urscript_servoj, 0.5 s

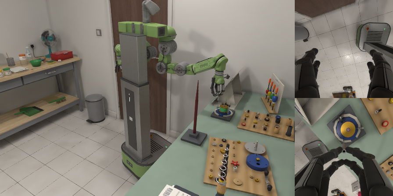R joints 76 -12 94 35 70 -159 102, 186 -610 179, 0 0 -100, -30 -95 0, 5, tips 19 -10 147, 18 11 147, -18 6 145, -18 -6 146. L joints 99 -59 96 78 115 153 106, 36 472 124, 0 0 -100, 0 -100 0, 126, tips 18 74 147, 18 -74 147, -18 -74 147, -18 74 147. Torso joints 692. Base. Camera -1100 -1447 820, 56 72 -41, 78 -62 -3
servoj([1.3189, -0.2097, 1.6373, 0.6097, 1.2151, -2.7761, 1.7747]) # right
rq_move(245) # right
set_thumb([0.019, -0.010, 0.147]) # right
set_index([0.018, 0.011, 0.147]) # right
set_middle([-0.018, 0.006, 0.145]) # right
set_ring([-0.018, -0.006, 0.146]) # right
servoj([1.7284, -1.0287, 1.6797, 1.3530, 2.0109, 2.6775, 1.8541]) # left
rq_move(0) # left
set_thumb([0.018, 0.074, 0.147]) # left
set_index([0.018, -0.074, 0.147]) # left
set_middle([-0.018, -0.074, 0.147]) # left
set_ring([-0.018, 0.074, 0.147]) # left
set_torso([0.692])
set_base([0.000, 0.000, 0.0000])

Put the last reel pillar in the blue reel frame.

servoj([1.3042, -0.1997, 1.5870, 0.6394, 1.1834, -2.7412, 1.7570]) # right
rq_move(255) # right
set_thumb([0.019, 0.001, 0.143]) # right
set_index([0.018, -0.004, 0.141]) # right
set_middle([-0.018, -0.005, 0.140]) # right
set_ring([-0.018, 0.005, 0.140]) # right
set_base([0.000, 0.000, 0.0001])
